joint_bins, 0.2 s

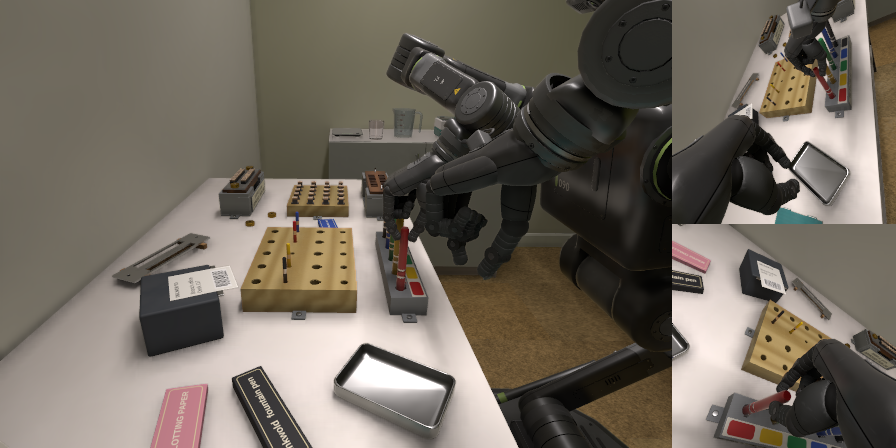R joints 121 4 -98 113 75 -94 120, 411 60 143, 0 0 -100, 98 -19 0, 2, tips 16 34 124, 16 59 125, 7 43 70, -10 40 62, -21 39 55. L joints 81 83 -43 120 112 -79 -15, 386 301 224, 0 0 -100, -58 81 0, 6, tips 15 -32 124, 15 -61 125, 6 -44 74, -10 -40 66, -21 -39 60. Torso joints 180. Base. Camera 522 641 402, 1 -92 -39, -100 -1 1

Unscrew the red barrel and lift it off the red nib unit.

118 157 134 144 108 171 48 0 128 128 128 128 128 128 128 128 127 128 128 127 128 128 127 128 128 128 128 128 128 128 16 128 128 128 128 128 128 128 128 128 128 128 128 128 128 128 128 128 128 128
